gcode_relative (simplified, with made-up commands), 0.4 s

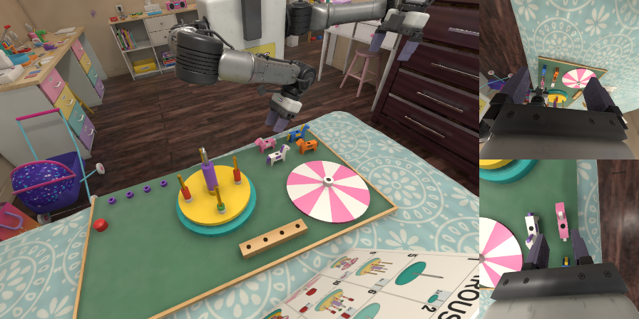R 379 -49 116, 5 -50 -86, -100 -9 0, 40. L 419 321 290, 1 -24 -97, 100 4 0, 94. Base. Camera 926 -345 542, -70 20 -68, 36 93 -9

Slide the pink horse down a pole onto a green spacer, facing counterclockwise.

T1 G91 G1 X-6.6 Y8.6 Z-8.2 A0.0 B0.3 C-0.5 S39.8
